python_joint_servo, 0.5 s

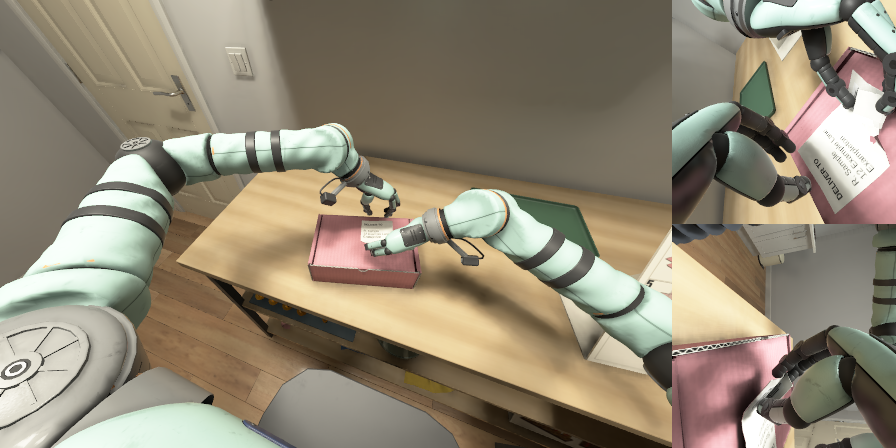R joints 62 36 -51 103 -99 66 81, 430 55 103, 31 48 -82, -68 71 16, 25, tips 13 21 105, 18 57 105, 4 61 105. L joints 80 59 -69 105 106 -55 -3, 510 82 125, 15 -1 -99, -24 97 -4, 26, tips 12 -20 104, 18 -59 106, 4 -58 105. Torso joints 241. Base. Head 21 42. Camera 138 30 512, 60 26 -76, 35 -93 -5
right.servo_j([1.088, 0.630, -0.892, 1.790, -1.725, 1.149, 1.417])
right.gripper.move(0.025)
right.move_thumb(0.013, 0.021, 0.105)
right.move_index(0.018, 0.057, 0.105)
right.move_middle(0.004, 0.061, 0.105)
left.servo_j([1.402, 1.038, -1.199, 1.832, 1.857, -0.964, -0.053])
left.gripper.move(0.026)
left.move_thumb(0.012, -0.020, 0.104)
left.move_index(0.018, -0.059, 0.106)
left.move_middle(0.004, -0.058, 0.105)
torso.move(0.241)
base.move(0.000, 0.000, 0.000)
head.move(0.363, 0.738)

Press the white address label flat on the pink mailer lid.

right.servo_j([1.089, 0.630, -0.891, 1.786, -1.723, 1.150, 1.415])
right.move_index(0.018, 0.058, 0.105)
left.servo_j([1.331, 1.014, -1.217, 1.827, 1.770, -0.908, -0.073])
left.move_thumb(0.012, -0.021, 0.104)
